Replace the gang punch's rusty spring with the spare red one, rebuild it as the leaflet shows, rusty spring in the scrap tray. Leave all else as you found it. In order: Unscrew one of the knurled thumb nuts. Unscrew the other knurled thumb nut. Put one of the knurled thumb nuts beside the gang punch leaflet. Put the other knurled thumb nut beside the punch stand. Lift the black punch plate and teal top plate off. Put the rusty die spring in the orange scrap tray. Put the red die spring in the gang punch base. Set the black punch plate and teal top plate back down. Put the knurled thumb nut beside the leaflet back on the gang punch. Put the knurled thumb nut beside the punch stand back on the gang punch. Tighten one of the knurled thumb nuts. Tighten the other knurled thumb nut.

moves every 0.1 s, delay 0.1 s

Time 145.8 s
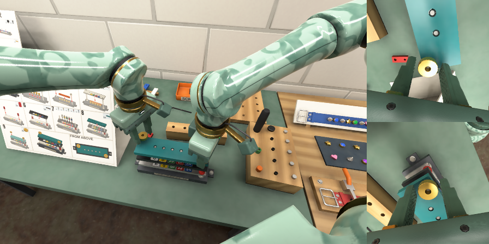C549 R513603307500600500472500404036e579525326 L469603324500600500462500408036e417525279 E478549

R500500499501441501500 L500500500500441500500
R500500499501441501500 L500499499500441500500
R500499499500441500500 L500499499500441500500
R500499499500440500500 L500500499501440500500
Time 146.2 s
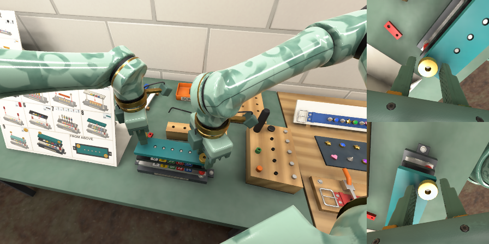C549 R513603307500600500547500412036e581529326 L469603324500600499537499407036e417526279 E478549

R500500500501441501500 L500500500501441500500e496509500
R500500500501440501500 L500500499500440500500
R500500499500441501500 L501500499500441500500
R500500499500446501464 L501499500500445500464
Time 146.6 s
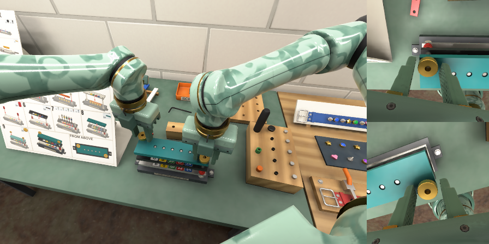C549 R513603307500600500598500483036e582534326 L469603324500600500596500472036e415529279 E478549

R500500499500465501500 L500500499500465500500
L500500499500488500500
hold
R500499500501504500500 L500500499500505500500
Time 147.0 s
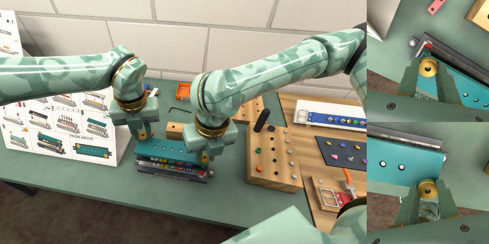C549 R513603307500600500597500524025e582537326 L469603324500600500599500514025e415531279 E478549

R500500500500525500500 L500500499500526500500
R500500500500548499500 L500500499500547500500
R500500500500557499500 L500500499500557500500
R500500500500559499500 L500500500500559500500
